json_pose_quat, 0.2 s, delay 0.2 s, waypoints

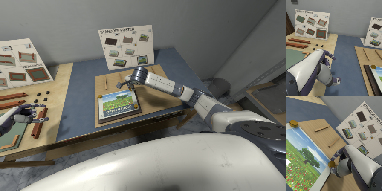R 534 -42 68, 0 0 -100, 96 28 0, 10, tips 9 28 125, 21 61 126, 6 45 69, -10 42 62, -21 41 56. L 428 401 150, 28 -58 -77, -90 -44 0, 38, tips 11 -9 124, 21 -88 125, 5 -36 72, -9 -34 63, -20 -35 59. Base. Head -15 56. Camera 119 -18 584, 54 -14 -83, -26 -97 0
{"right": {"position": [0.534, -0.042, 0.068], "rotation": [0.001, -0.600, -0.800, 0.000], "gripper": 0.010, "thumb": [0.009, 0.028, 0.125], "index": [0.021, 0.061, 0.126], "middle": [0.006, 0.045, 0.069], "ring": [-0.010, 0.042, 0.062], "little": [-0.021, 0.041, 0.056]}, "left": {"position": [0.428, 0.401, 0.150], "rotation": [0.181, 0.797, -0.497, 0.291], "gripper": 0.038, "thumb": [0.011, -0.009, 0.124], "index": [0.021, -0.088, 0.125], "middle": [0.005, -0.036, 0.072], "ring": [-0.009, -0.034, 0.063], "little": [-0.020, -0.035, 0.059]}, "base": [0.000, 0.000, 0.000], "head": [-0.262, 0.979]}

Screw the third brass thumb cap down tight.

{"right": {"position": [0.533, -0.042, 0.069], "gripper": 0.000, "thumb": [0.018, 0.038, 0.123], "index": [0.017, 0.052, 0.123], "middle": [0.006, 0.045, 0.067], "ring": [-0.010, 0.042, 0.061], "little": [-0.021, 0.041, 0.055]}, "left": {"position": [0.428, 0.400, 0.150], "rotation": [0.183, 0.797, -0.498, 0.289], "gripper": 0.037, "index": [0.021, -0.088, 0.126], "ring": [-0.009, -0.034, 0.064], "little": [-0.019, -0.034, 0.059]}, "base": [0.000, 0.001, 0.000], "head": [-0.273, 0.975]}
